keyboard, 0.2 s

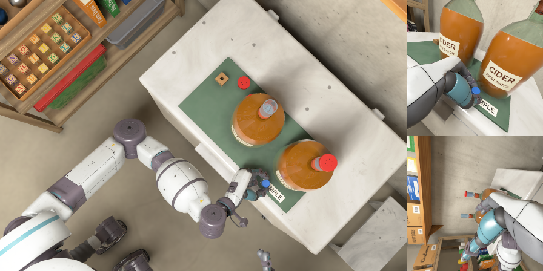R 100 1007 -228, -33 -17 93, 83 41 38, 119, tips 21 -14 152, 30 130 154, 6 130 155. L 212 1361 -13, 76 65 1, 1 0 -100, 10, tips 22 -35 153, 24 -76 155, 9 -55 85. Base. Camera 1403, 0 99 11, 100 0 0

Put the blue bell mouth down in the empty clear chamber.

L> r6 x10 middle 0 0 -3
